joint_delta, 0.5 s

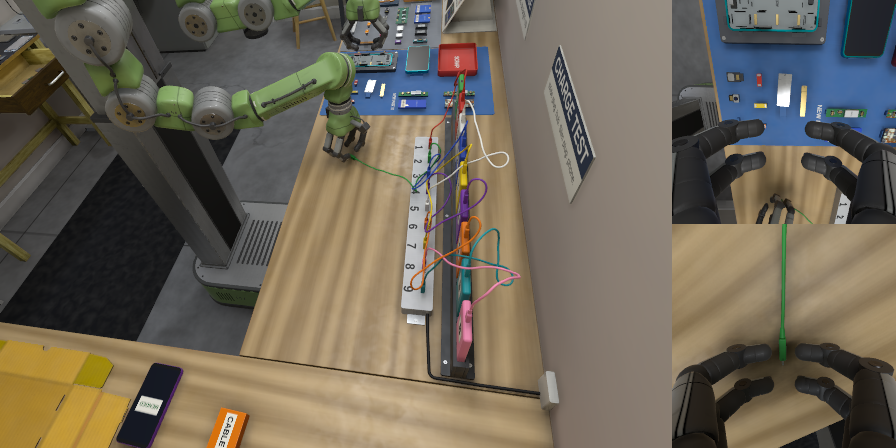R joints -20 -6 60 50 132 130 -85, 499 -44 16, 1 -1 -100, -53 -85 0, 21, tips 19 -19 131, 18 18 131, -18 18 131, -18 -18 131. L joints 8 -7 88 35 113 156 -75, 520 259 158, 0 1 -100, 100 0 0, 37, tips 18 27 130, 18 -26 130, -18 -26 131, -18 26 130. Torso joints 682. Base. Camera 720 -849 756, -22 58 -78, 97 18 -14

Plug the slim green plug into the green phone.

R488491471517525469538488t500505500i500494500m500494500r500506500 L500501498500500499501500t500500500i500500500m500500500r500500500 B500500500
